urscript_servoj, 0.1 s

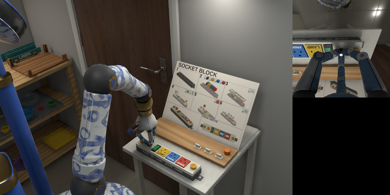R joints -20 18 12 116 -7 46 -38, 408 203 58, 3 0 -100, 27 96 0, 5, tips 0 -11 146, 10 5 146, -8 5 146. Torso joints 495. Base. Camera -102 -731 934, 41 75 -52, 84 -53 -10
servoj([-0.3574, 0.3127, 0.2103, 2.0189, -0.1150, 0.7988, -0.6592])
rq_move(245)
set_thumb([0.000, -0.011, 0.146])
set_index([0.010, 0.005, 0.146])
set_middle([-0.008, 0.005, 0.146])
set_torso([0.495])
set_base([0.000, 0.000, 0.0000])

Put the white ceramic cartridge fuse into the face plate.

rq_move(244)
set_thumb([0.000, -0.012, 0.146])
set_index([0.011, 0.006, 0.146])
set_middle([-0.009, 0.005, 0.146])
set_base([0.000, 0.000, 0.0001])
